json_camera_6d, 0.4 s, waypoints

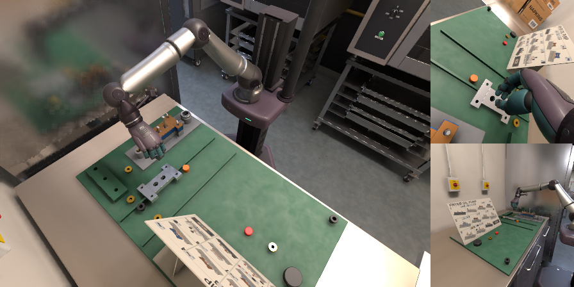R -208 34 818, -2 62 78, 76 52 -39, 4, tips 15 39 125, 24 58 126, 6 58 125, -10 40 66, -21 39 60. Base. Camera 817, 2 -61 -79
{"arm": {"position": [-0.208, 0.034, 0.818], "rotation": [0.651, -0.583, 0.487, 0.759, 0.520, -0.392], "gripper": 0.004, "thumb": [0.015, 0.039, 0.125], "index": [0.024, 0.058, 0.126], "middle": [0.006, 0.058, 0.125], "ring": [-0.010, 0.040, 0.066], "little": [-0.021, 0.039, 0.060]}, "base": [0.000, 0.000, 0.000]}

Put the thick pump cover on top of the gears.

{"arm": {"position": [-0.208, 0.047, 0.813], "rotation": [0.651, -0.581, 0.488, 0.759, 0.495, -0.423], "gripper": 0.055, "thumb": [0.015, 0.005, 0.124], "index": [0.024, 0.084, 0.126], "middle": [0.006, 0.086, 0.125], "ring": [-0.010, 0.040, 0.066], "little": [-0.021, 0.039, 0.060]}, "base": [0.000, 0.000, 0.000]}
